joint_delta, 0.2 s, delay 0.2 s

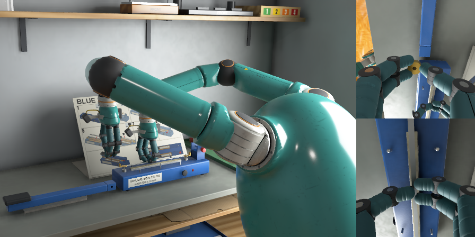R joints 125 27 -101 70 118 -75 80, 524 42 71, -5 1 -100, 95 -31 -5, 0, tips 0 -10 129, 12 6 130, -12 6 131. L joints 131 69 -106 94 -64 79 27, 522 223 156, -1 -1 -100, 95 -32 0, 8, tips 0 14 145, 12 -11 146, -12 -12 146. Torso joints 432. Base. Camera -426 1056 578, 61 -75 -24, -77 -63 2

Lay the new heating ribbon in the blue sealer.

R499501500506498504504500t500501499i500498498m500499500 L500500500500500500500492t500481491i500515493m500517492 B500500500
